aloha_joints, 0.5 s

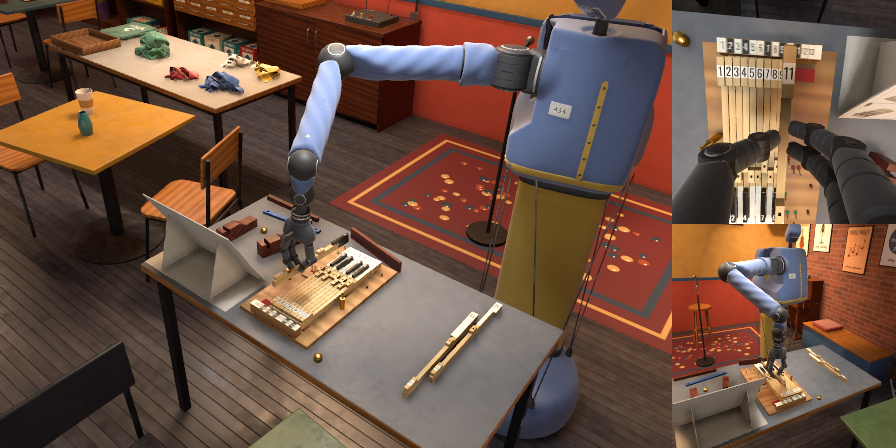R joints 96 68 -121 88 -65 0 -147, 704 -677 151, 2 -5 -100, -22 -97 4, 6, tips 0 -15 176, 15 13 178, -15 14 178. Torso joints 860. Base. Camera 1999 87 1293, -75 -37 -55, -45 89 2
[1.676, 1.181, -2.106, 1.533, -1.129, -0.007, -2.568, 0.04, 0.000, -0.015, 0.176, 0.015, 0.013, 0.178, -0.015, 0.014, 0.178, 0.860, 0.000, 0.000, 0.000]

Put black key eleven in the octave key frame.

[1.636, 1.163, -2.142, 1.465, -1.055, 0.004, -2.608, 0.00, 0.000, 0.008, 0.165, 0.015, -0.003, 0.170, -0.015, -0.006, 0.170, 0.859, 0.000, 0.000, 0.000]
